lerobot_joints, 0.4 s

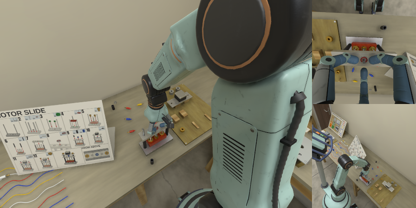R joints 5 8 128 1 37 -68, 345 -35 137, -1 0 -100, 46 89 -1, 27, tips 0 -22 133, 19 10 132, -19 11 132. Torso joints 278. Base. Camera 39 167 696, 56 -37 -74, -55 -84 0
{"j1.pos": 5.5, "j2.pos": 7.9, "j3.pos": 127.9, "j4.pos": 0.7, "j5.pos": 37.0, "j6.pos": -68.4, "grip.pos": 19, "thumb_x.pos": 0.0, "thumb_y.pos": -22.1, "thumb_z.pos": 132.6, "index_x.pos": 18.5, "index_y.pos": 10.2, "index_z.pos": 132.0, "middle_x.pos": -18.7, "middle_y.pos": 10.9, "middle_z.pos": 132.1, "t1.pos": 277.8, "forward.pos": 0.0, "left.pos": 0.0, "turn_left.pos": 0.0}

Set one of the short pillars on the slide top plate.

{"j1.pos": 11.9, "j2.pos": -2.3, "j3.pos": 133.8, "j4.pos": 2.1, "j5.pos": 41.7, "j6.pos": -85.5, "grip.pos": 20, "thumb_x.pos": 0.0, "thumb_y.pos": -22.2, "thumb_z.pos": 132.7, "index_x.pos": 18.8, "index_y.pos": 10.4, "index_z.pos": 132.1, "middle_x.pos": -18.9, "middle_y.pos": 11.1, "middle_z.pos": 132.2, "t1.pos": 277.8, "forward.pos": 0.0, "left.pos": 0.0, "turn_left.pos": 0.0}
